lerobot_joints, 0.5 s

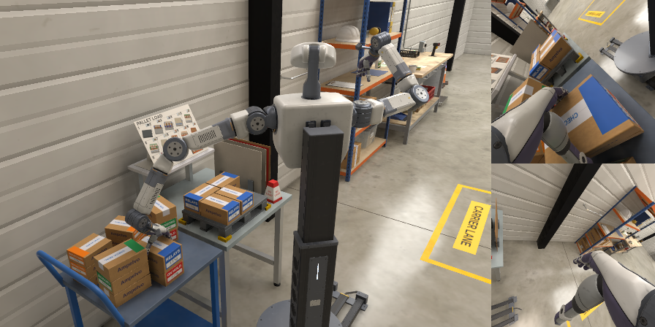R joints 93 72 -45 99 -98 103 -158, 489 -428 746, 0 0 -100, 100 0 0, 96, tips 15 -12 123, 21 106 124, 4 106 125, -13 107 122, -28 104 102. L joints -3 76 -112 47 59 71 2, 40 663 140, 7 10 -99, -72 69 2, 96, tips 15 24 116, 21 -114 119, 4 -109 124, -12 -109 120, -28 -103 103. Torso joints 886. Base. Camera -1467 520 1202, 90 -15 -41, -17 -99 -1
{"right_j1.pos": 92.7, "right_j2.pos": 71.6, "right_j3.pos": -45.3, "right_j4.pos": 98.9, "right_j5.pos": -98.5, "right_j6.pos": 103.1, "right_j7.pos": -157.8, "right_grip.pos": 100, "right_thumb_x.pos": 14.9, "right_thumb_y.pos": -12.0, "right_thumb_z.pos": 123.1, "right_index_x.pos": 21.1, "right_index_y.pos": 105.7, "right_index_z.pos": 124.2, "right_middle_x.pos": 3.9, "right_middle_y.pos": 106.3, "right_middle_z.pos": 125.3, "right_ring_x.pos": -12.5, "right_ring_y.pos": 106.7, "right_ring_z.pos": 121.6, "right_little_x.pos": -28.1, "right_little_y.pos": 104.4, "right_little_z.pos": 102.2, "left_j1.pos": -2.8, "left_j2.pos": 76.1, "left_j3.pos": -112.2, "left_j4.pos": 47.3, "left_j5.pos": 58.5, "left_j6.pos": 71.0, "left_j7.pos": 2.4, "left_grip.pos": 100, "left_thumb_x.pos": 14.9, "left_thumb_y.pos": 23.6, "left_thumb_z.pos": 116.4, "left_index_x.pos": 20.8, "left_index_y.pos": -114.2, "left_index_z.pos": 119.2, "left_middle_x.pos": 3.9, "left_middle_y.pos": -109.5, "left_middle_z.pos": 124.0, "left_ring_x.pos": -12.3, "left_ring_y.pos": -109.4, "left_ring_z.pos": 120.4, "left_little_x.pos": -27.8, "left_little_y.pos": -102.6, "left_little_z.pos": 103.2, "t1.pos": 886.3, "forward.pos": 0.0, "left.pos": 0.0, "turn_left.pos": 0.0}

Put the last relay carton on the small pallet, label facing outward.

{"right_j1.pos": 92.8, "right_j2.pos": 71.6, "right_j3.pos": -45.3, "right_j4.pos": 98.9, "right_j5.pos": -98.5, "right_j6.pos": 103.2, "right_j7.pos": -157.8, "right_grip.pos": 100, "right_thumb_x.pos": 14.9, "right_thumb_y.pos": -12.0, "right_thumb_z.pos": 123.1, "right_index_x.pos": 21.1, "right_index_y.pos": 105.6, "right_index_z.pos": 124.3, "right_middle_x.pos": 3.9, "right_middle_y.pos": 106.3, "right_middle_z.pos": 125.3, "right_ring_x.pos": -12.6, "right_ring_y.pos": 106.7, "right_ring_z.pos": 121.6, "right_little_x.pos": -28.1, "right_little_y.pos": 104.3, "right_little_z.pos": 102.2, "left_j1.pos": -2.8, "left_j2.pos": 76.1, "left_j3.pos": -112.2, "left_j4.pos": 47.2, "left_j5.pos": 58.5, "left_j6.pos": 70.9, "left_j7.pos": 2.5, "left_grip.pos": 100, "left_thumb_x.pos": 15.9, "left_thumb_y.pos": -11.6, "left_thumb_z.pos": 125.1, "left_index_x.pos": 20.8, "left_index_y.pos": -95.2, "left_index_z.pos": 124.5, "left_middle_x.pos": 3.9, "left_middle_y.pos": -96.1, "left_middle_z.pos": 126.0, "left_ring_x.pos": -12.3, "left_ring_y.pos": -101.2, "left_ring_z.pos": 122.6, "left_little_x.pos": -27.8, "left_little_y.pos": -104.6, "left_little_z.pos": 102.2, "t1.pos": 886.3, "forward.pos": 0.1, "left.pos": -0.1, "turn_left.pos": 0.0}
